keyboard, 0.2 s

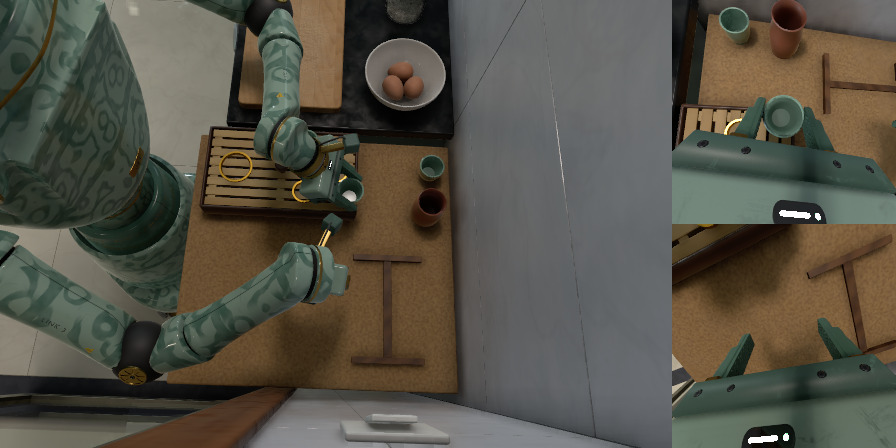R 1 817 161, 9 98 17, 98 -5 -19, 90. L 67 820 327, 61 79 -12, -19 0 -98, 51. Base. Camera 914, 4 95 30, 100 -4 0

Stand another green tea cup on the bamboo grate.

L> a37 f2 w7 e7 x5
